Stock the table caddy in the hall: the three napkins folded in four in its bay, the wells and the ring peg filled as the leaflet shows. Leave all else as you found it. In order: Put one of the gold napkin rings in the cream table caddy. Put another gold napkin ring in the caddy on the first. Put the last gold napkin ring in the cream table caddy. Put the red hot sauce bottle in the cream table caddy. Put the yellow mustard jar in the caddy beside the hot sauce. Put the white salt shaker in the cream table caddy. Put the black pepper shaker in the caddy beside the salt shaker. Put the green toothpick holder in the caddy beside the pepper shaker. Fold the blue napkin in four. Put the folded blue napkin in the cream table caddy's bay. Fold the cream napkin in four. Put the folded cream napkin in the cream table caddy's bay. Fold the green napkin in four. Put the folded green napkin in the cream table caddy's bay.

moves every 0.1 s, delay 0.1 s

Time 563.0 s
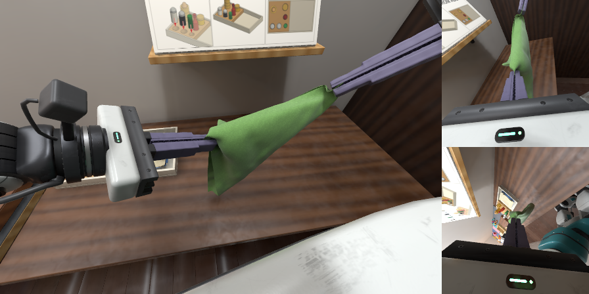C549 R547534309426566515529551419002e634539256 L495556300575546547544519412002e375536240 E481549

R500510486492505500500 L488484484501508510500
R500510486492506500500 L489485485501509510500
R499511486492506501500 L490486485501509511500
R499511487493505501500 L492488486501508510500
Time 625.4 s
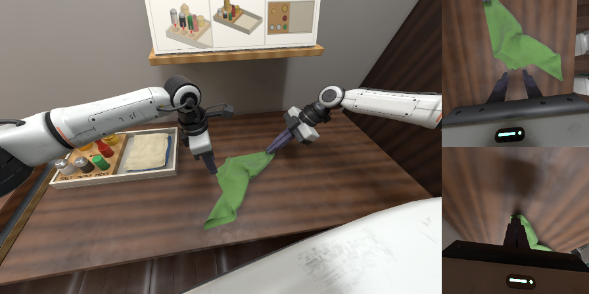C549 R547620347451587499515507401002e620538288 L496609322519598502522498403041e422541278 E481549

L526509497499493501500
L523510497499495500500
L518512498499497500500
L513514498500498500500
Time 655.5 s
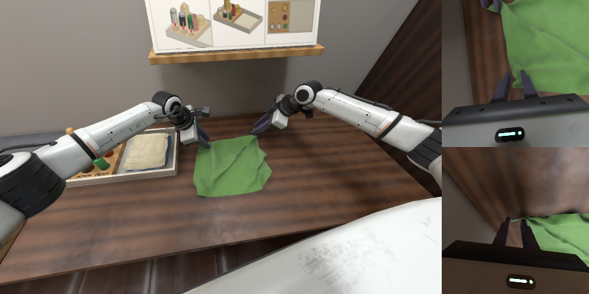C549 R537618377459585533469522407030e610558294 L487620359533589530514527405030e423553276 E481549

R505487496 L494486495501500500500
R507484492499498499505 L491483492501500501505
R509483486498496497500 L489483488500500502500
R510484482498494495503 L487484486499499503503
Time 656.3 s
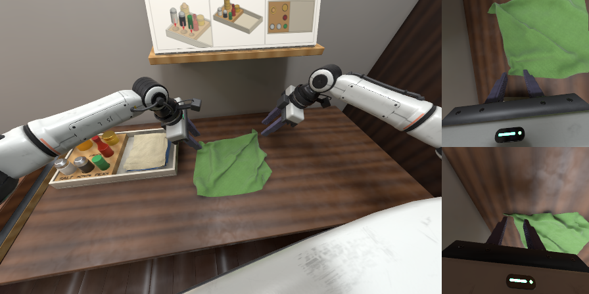C549 R544607365465590525484521404046e616551290 L478608349527592530514527405046e411546273 E481549

R506498472496489491500 L492498479493499505500
R506500473496489491500 L493499480493499504500
R505501476496490492500 L494500482494499504500
R504501479497491493500 L496501484494499503500
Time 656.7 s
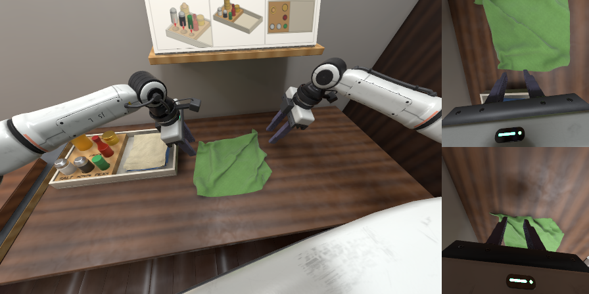C549 R548606352475596514505516401046e617549290 L474606339519596520514517403046e409542272 E481549

R503501485498494495500 L497501489496500502500
R502500491499497497500 L498500493498500502500
R500500496499498498500
L501500500499500500500
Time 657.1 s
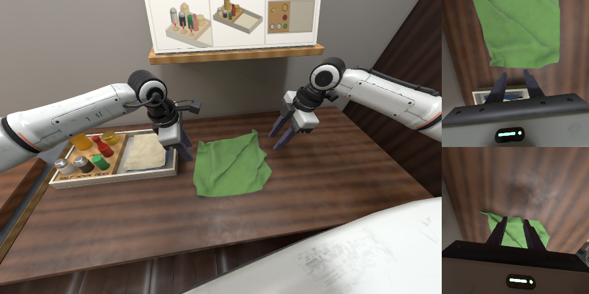C549 R549606346481598510514513402046e617549290 L473607335515598515514513402046e408542272 E481549

hold
L500500500
hold
hold
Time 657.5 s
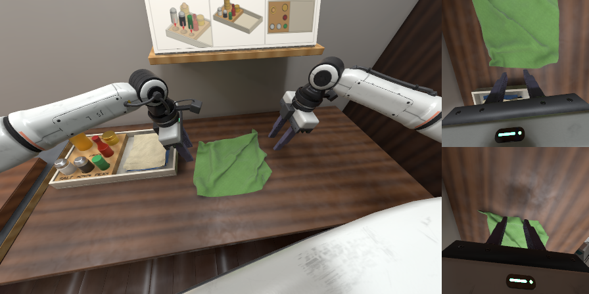C549 R549606346481598509514512402046e617549290 L473607335516598515514512402046e409542272 E481549

hold
R498502500499500501503 L501502500500501500500
R495504499498500501506e499498502 L502504501499502500500
R492507499498500501500e495502505 L505508502498503500500
R489509500497500501508e493507506 L506511503497504501500
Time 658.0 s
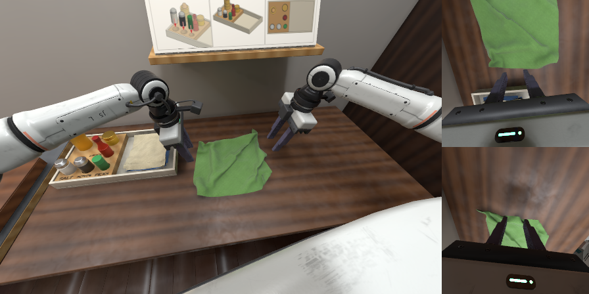C549 R547607346480598508514511402046e616548290 L474608335516598513512511401046e409542273 E481549

R486512499496500502500e490509508 L508513504497506501500
R485513499496500502500e490507508 L508513504497506501500
R487514499496500502500 L508514503497506501500
R489514499496500502500 L507515503498505500500
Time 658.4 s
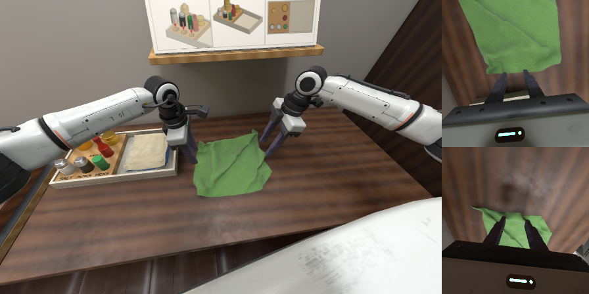C549 R541613345478597502514505401054e613552294 L477614337515599507504506400046e416545275 E481549

R492515499497500501500 L506516503498504500500
R494514500498500501500 L505515502
R497511500498500501500 L504511501499501500500
R499507500 L502507500499501500500
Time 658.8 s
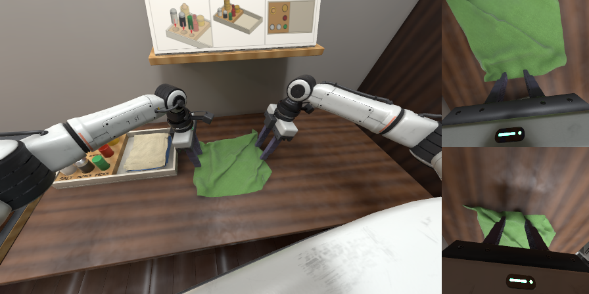C549 R538619345476597497514501401054e609555296 L479621338515599503499503400046e422548277 E481549

L500503500500501500500
hold
L500500500
R500500500
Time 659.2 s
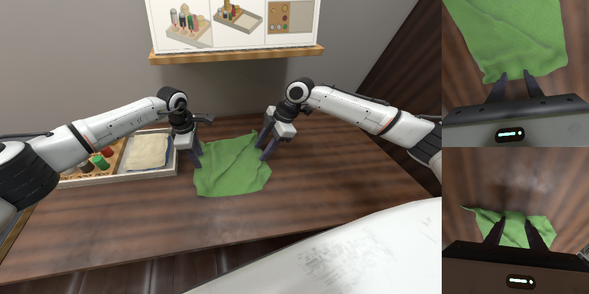C549 R538621345475597497514500401054e609556296 L480622338515599502497503400046e423549277 E481549

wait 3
R501501500
R502502499 L500502500
R502503499 L501504500
R501504500 L501504500
R500504500 L501504500
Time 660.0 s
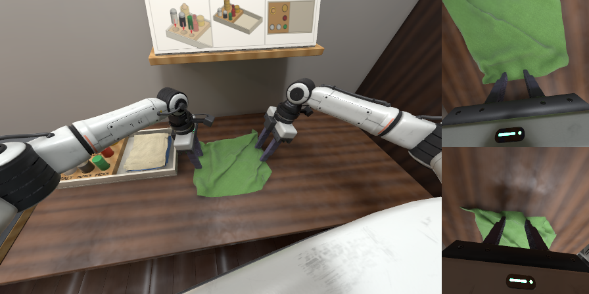C549 R538621345475597497514500401054e609556295 L480623338515599502498503400046e424549277 E481549

R499504500 L501504500
R499504500 L501504500
R499504500 L501505500
R499504500500500500494 L501504500500500500495
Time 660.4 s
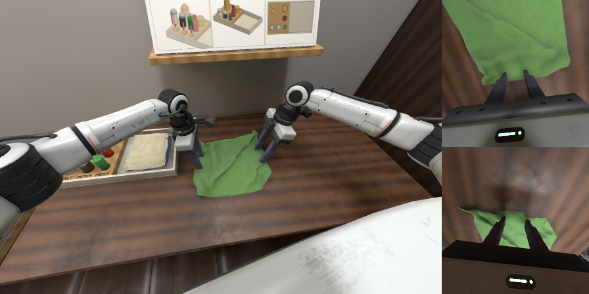C549 R538623345475597497514500401054e609557296 L480624338515599502498503400046e424549277 E481549

R499504501
R499504500
hold
hold
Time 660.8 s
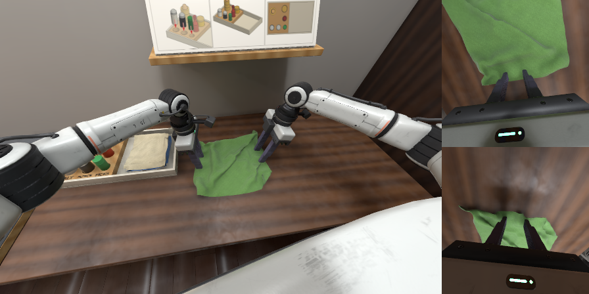C549 R538624345476597496514500401048e609557296 L480624338515599502498502400041e425549277 E481549

R500504501
hold
hold
R500504501500500500494 L501504501500500499495
hold
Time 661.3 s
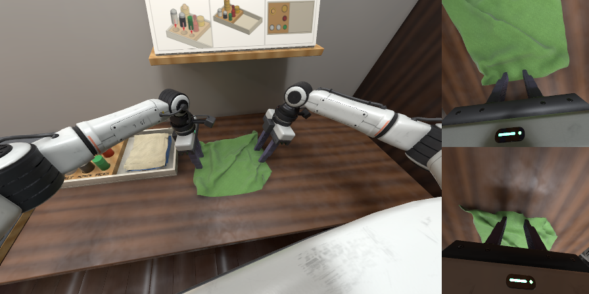C549 R538624345476597496514500401048e609557296 L480624338515599502497502400041e425549277 E481549

L500504501501500500494
L500504501
hold
L500505501
R500504500501500500493 L500505501500500500495
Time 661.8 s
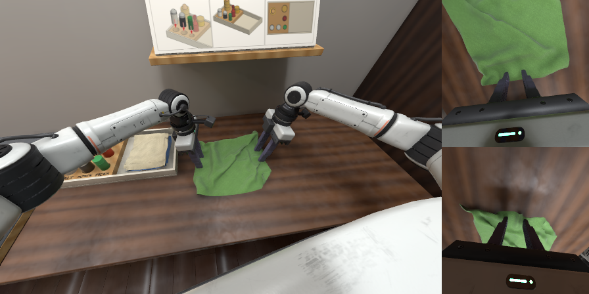C549 R538624345476597496514499401042e608557296 L480624338515599502497503400035e424550277 E481549

L500504501
hold
hold
R500504501500500500494 L500504501501500500495
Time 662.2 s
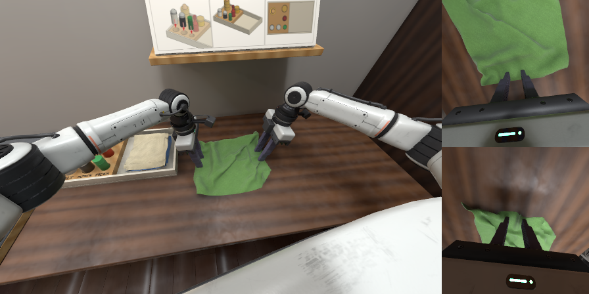C549 R538624345476597497514500401035e609557296 L480624338515599502497502400030e425550277 E481549

hold
hold
hold
R500504501500500500494 L500504501500500499495
hold
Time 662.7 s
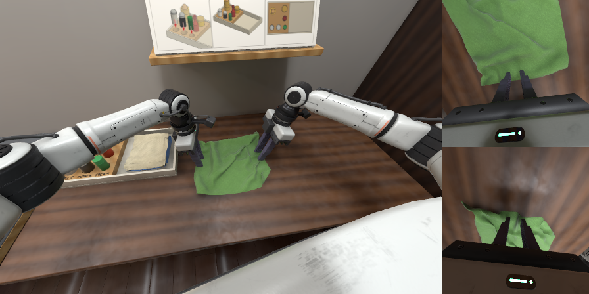C549 R538624345476597496514500401024e608557296 L480624338515599502497503400021e424550277 E481549

hold
L500504501500500500497
L500505501
hold
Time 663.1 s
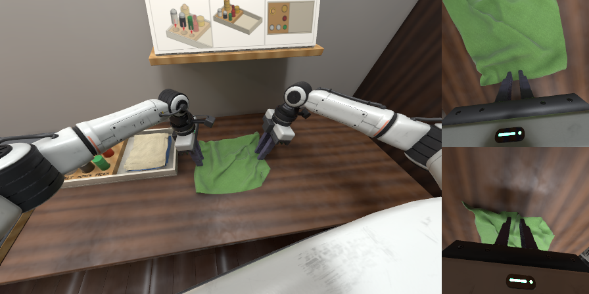C549 R538624345476597496514500401024e608557296 L480624338516599502498502400018e425550277 E481549

R501504501501500500494 L500505500501500500497
hold
hold
R500505501
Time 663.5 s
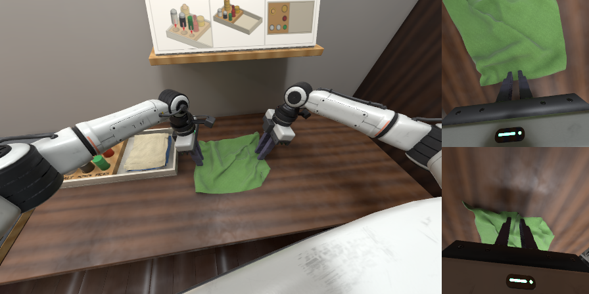C549 R538624345475597497515500401024e609557296 L480624338516599503498503400015e424550277 E481549

hold
R501504501
R501504501500500500493 L500505501500500500495
hold
L500505501500500500494
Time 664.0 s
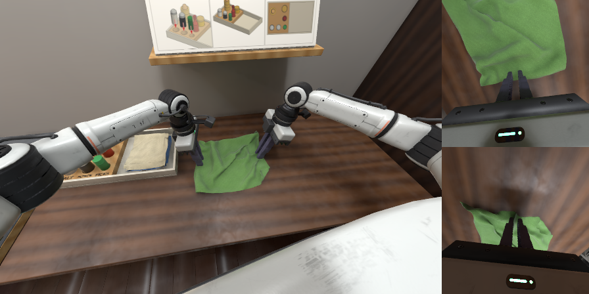C549 R538624345475597497515500401011e609557296 L480624338516599503498503400015e424550277 E481549

R500505501
hold
hold
R501504501500500500496 L500506500500500500497
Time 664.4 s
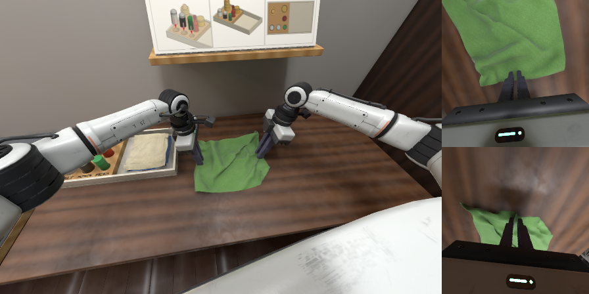C549 R538624345475597497515500401011e609557296 L480624338516599502498503400009e424550277 E481549

hold
L499505501500500500504
hold
R500505500500500500495 L500506500500500500495
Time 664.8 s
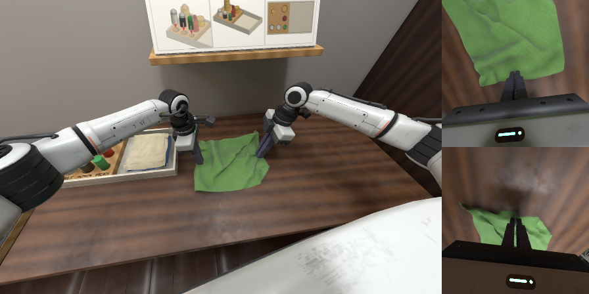C549 R538624345475597497515500401006e609557296 L480624338516599502498503400004e424550277 E481549

hold
R501504500 L499505500
hold
L499506500
R501505500
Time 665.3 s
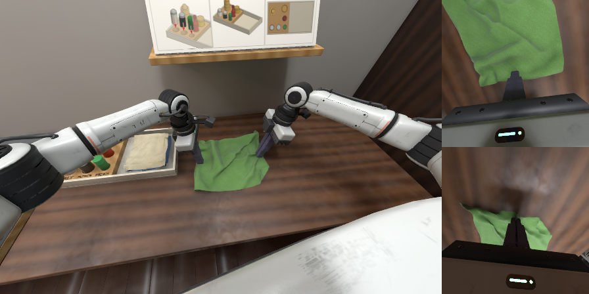C549 R538624345475597497515501401002e609557296 L481624338516599503498503400000e424550277 E481549

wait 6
L500498501500499499500
L499495501500499498500
L500492501500499497500
L500490501499499497500
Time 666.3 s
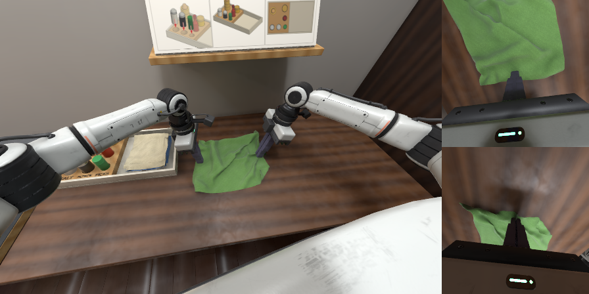C549 R538623345475597497515500401002e609557296 L480623338517598503498503400000e423549277 E481549

L500493501
hold
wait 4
L500502501
hold
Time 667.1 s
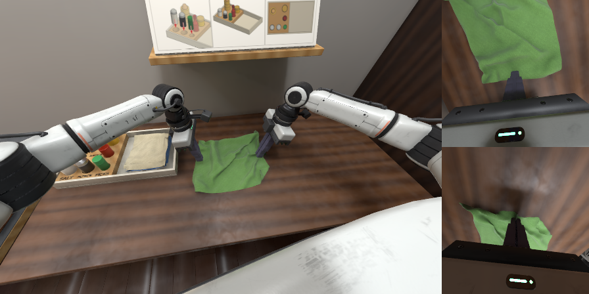C549 R538623345475597497515500401002e609557296 L480620338520598502499502400000e422548277 E481549

L500501500
hold
L500500501500499500500
L500500501500499499515
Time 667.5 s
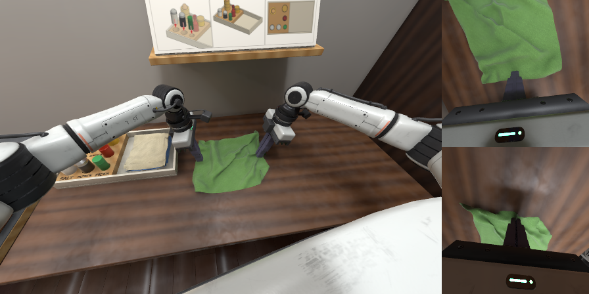C549 R538623345475597497515500401002e609557296 L480620338520598502499502400000e422549277 E481549

L500500502500499498500
L500499502500498497529
L500498504500497495500
L500498505500497493540
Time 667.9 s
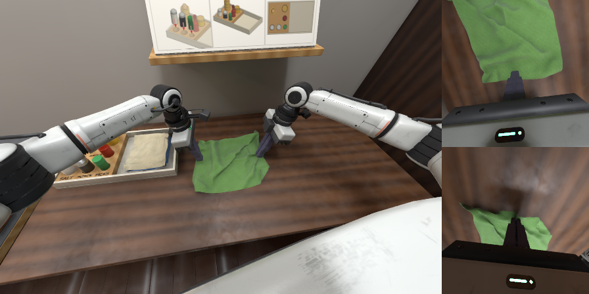C549 R538624345475597497515500401002e609557296 L480620339522597503502503400000e421549276 E481549

L500498505500496492523
L501498505500496492500
L501500505500496492500
L501502505500496492500
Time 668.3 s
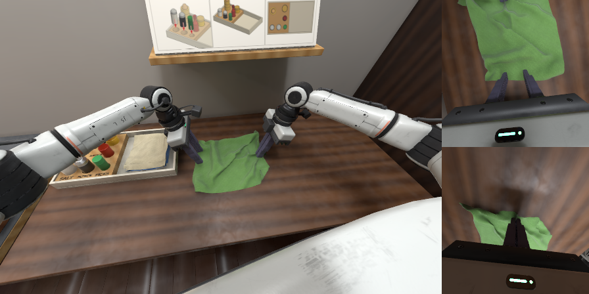C549 R538623345475597497515500401002e609557296 L481618341533594504508502400044e418551275 E481549

L501505504499497493500
L502505504499498495500
L502505503500498497500
hold
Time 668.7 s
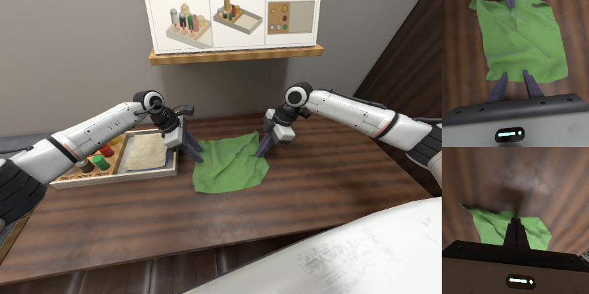C549 R538624345475597497515500401002e609557296 L481620342542590505512500401044e416554273 E481549

L500502501
hold
hold
hold
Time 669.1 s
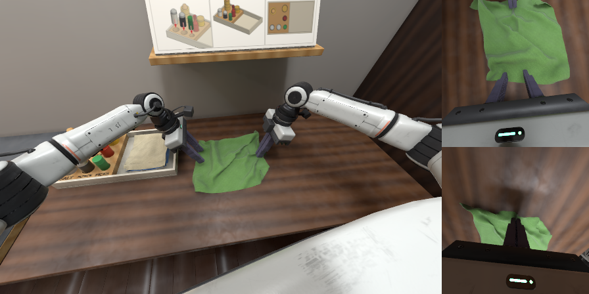C549 R538624345475597497515500401002e609557296 L481621343543590506514500401044e416555273 E481549

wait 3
L500500498
L499501493
L499503493
L501504497
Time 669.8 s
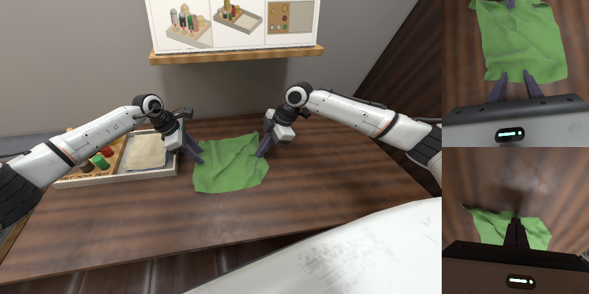C549 R538623345475597497515500401002e609557296 L481621341543590506514500401044e414555272 E481549

L502504500
L502504500
L502504500
L502504500
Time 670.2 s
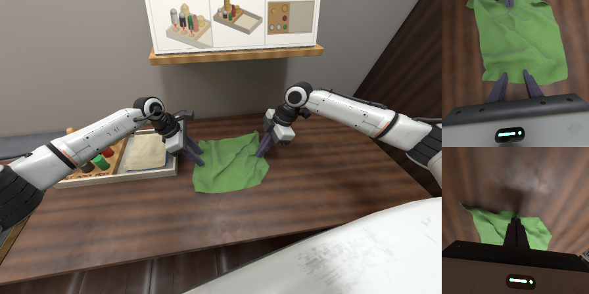C549 R538623345475597497515500401002e609557296 L482622340543590506514500401044e414556272 E481549

L502504501500500500495
L502504501
L502505500500500500494
L501505500
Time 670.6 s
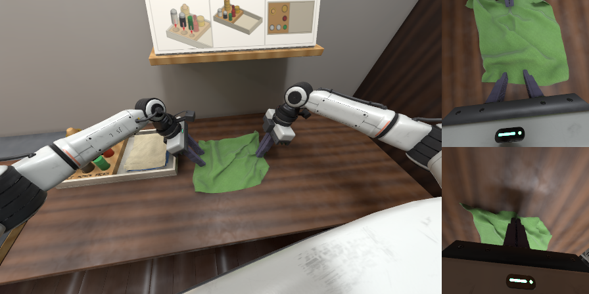C549 R538624345475597497515501401002e609557296 L482623341543590506514501401043e415557272 E481549

hold
hold
L500505500500500500495
hold
hold
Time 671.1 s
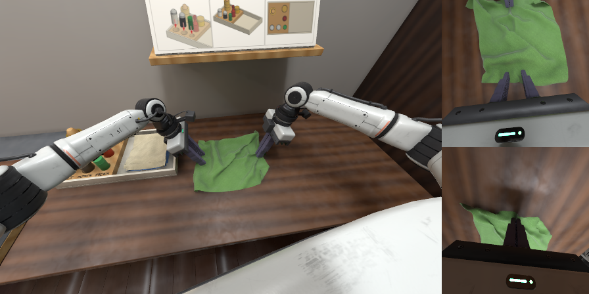C549 R538624346475597497515501401002e609557296 L483623341544590507514501401033e415557272 E481549

hold
L500506501500500500494
hold
L500506500
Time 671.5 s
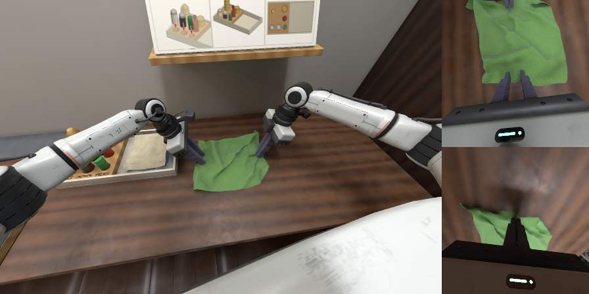C549 R538624346475597497515501401002e609557296 L483623341544589507513501401027e415557272 E481549

hold
L500506500499500501494
hold
hold
hold
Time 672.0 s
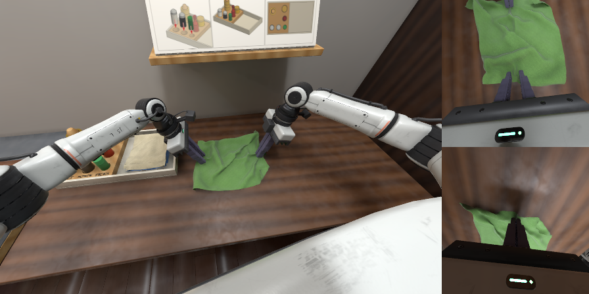C549 R538624346475597497515501401002e609557296 L483623341544590506513500401021e415557272 E481549

L500506500500500500495
hold
L500507500
hold
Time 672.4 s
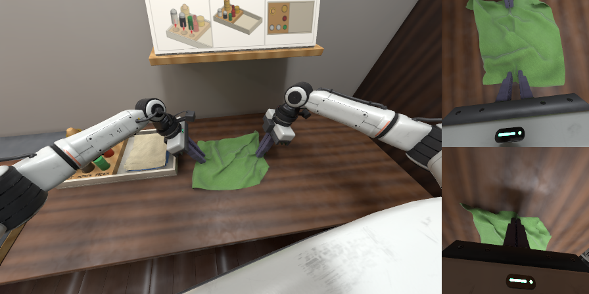C549 R538624346475597497515501401002e609557296 L483623341544590506513501401017e415557272 E481549

L500506500499500501494
hold
L500507500
hold
L500507500500500500497
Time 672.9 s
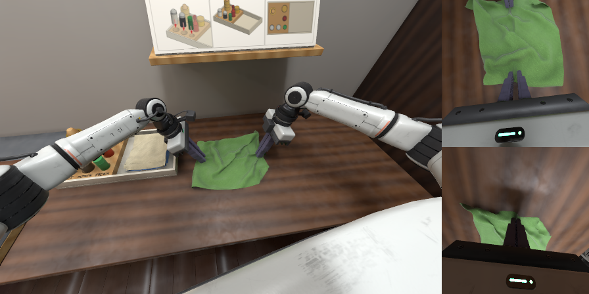C549 R538624346475597497515501401002e609557296 L483623341544590506513500401011e415557273 E481549

L499506500500500500504
hold
L500507500499500501490
hold
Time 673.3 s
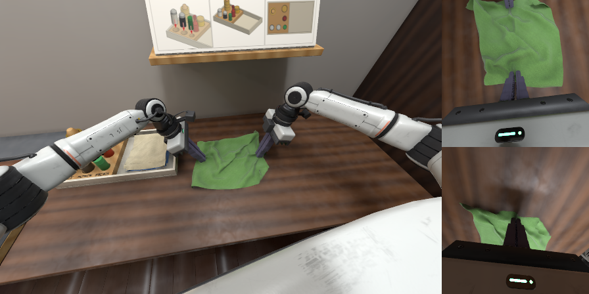C549 R538624346475597497515501401002e609557296 L483623341544589507513501401006e415557272 E481549

hold
hold
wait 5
R501501500500500499500 L499504499500499501500
R501496499 L499499498
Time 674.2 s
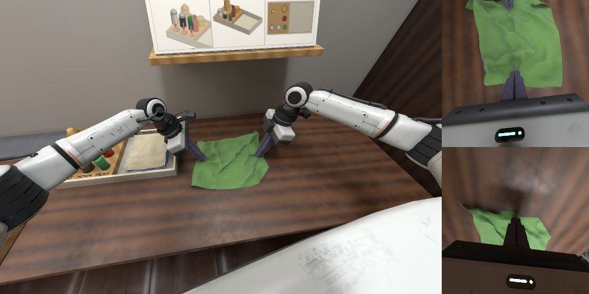C549 R538623345475597497515501401002e609557296 L483623341544590506513501401002e416557273 E481549

R501488498501500500500 L499492497501499502500
R500481497503500500500 L499483495502499502500
R501478496503500500500 L499478493502499502500
R501477494502500501500 L498477491502499502500
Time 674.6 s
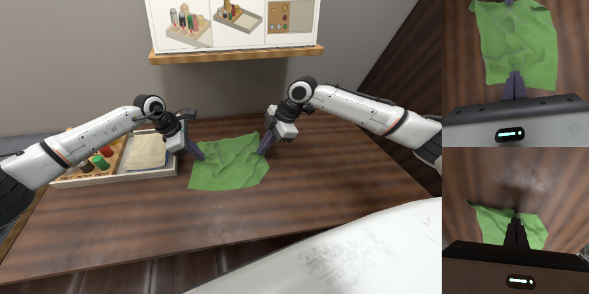C549 R538617344476597500514504401002e610555295 L483618339541591509515503401002e412555271 E481549

R501476493 L498477490501500502500
R501477492501500501500 L498477489501500502500
R500478491501500502500 L498477488501500502500
R500478490501500502500 L497478488501500502500
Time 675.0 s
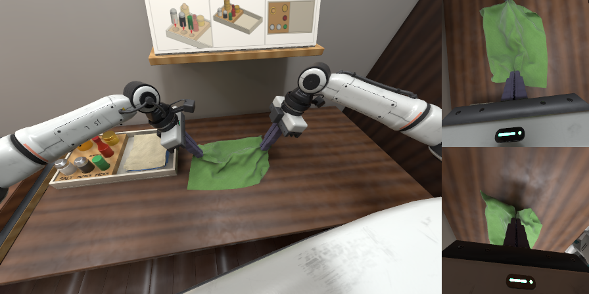C549 R538607341474597502514506401002e614551293 L482608334538592512515507401002e407549270 E481549

R500478489501499501500 L497478487501500502500
R501479488501499501500 L497479485500500502500
R500480486500500501500 L497480484500500502500
R500481485 L497481483499500502500
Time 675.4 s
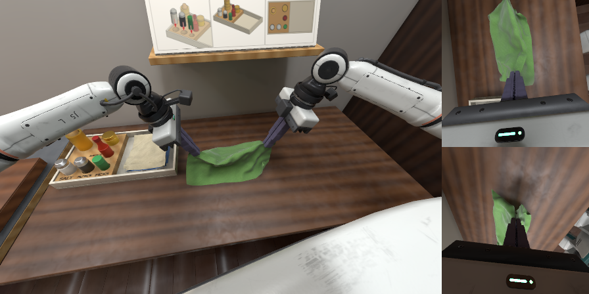C549 R539597336472596504515508401002e617548290 L480598328535593514515509402002e402544268 E481549

R499481485 L497481483499500502500
R500481485499500501500 L497481483
R500481485 L498481483499500501500
R500481484 L497482482499500502500
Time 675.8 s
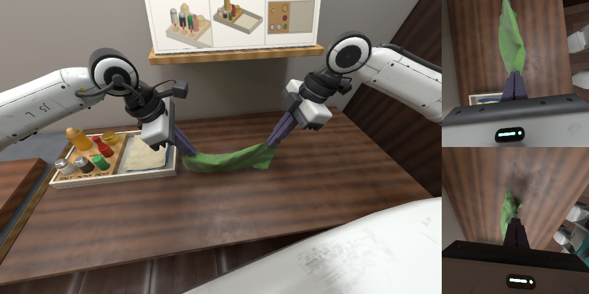C549 R538589329471596504514508401002e619545288 L479589320533594513516508402002e399539266 E481549

R500483482 L497483481
R500485480499500501500 L498485479499500501500
R500486479 L499486479
R502487478499499501500 L499487478499501501500
